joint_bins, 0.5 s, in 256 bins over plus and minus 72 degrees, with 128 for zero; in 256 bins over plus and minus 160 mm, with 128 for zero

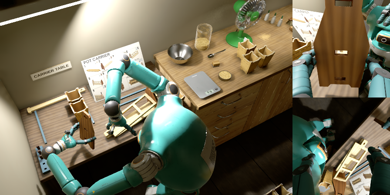R joints 153 31 -78 106 133 -93 110, 263 54 238, -3 -19 -98, 100 -8 -2, 126, tips 0 -75 145, 12 74 146, -12 74 147. L joints 76 52 -35 81 141 -86 15, 483 66 148, -45 -86 -24, -89 46 2, 119, tips 0 68 146, 12 -68 147, -12 -68 147. Torso joints 390. Base. Camera -124 805 1443, 20 -63 -75, -96 -28 -2

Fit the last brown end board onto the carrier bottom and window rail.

128 128 128 128 128 128 128 255 128 128 128 128 128 128 128 128 128 113 109 139 122 137 118 121 210 128 128 128 128 128 128 128 128 128 128 128 128 128
